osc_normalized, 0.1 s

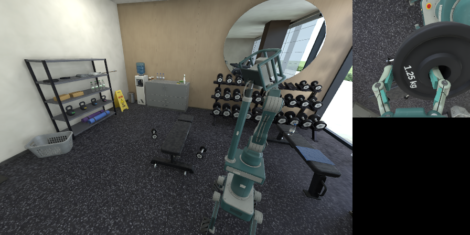R 313 -18 1211, -1 0 -100, -98 21 1, 52. Base. Camera -1030 190 1642, 80 41 -44, 47 -88 3

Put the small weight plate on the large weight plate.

[0.003, -0.007, -0.001, 0.000, 0.000, 0.000, -0.20, -0.003, 0.005, -0.001]
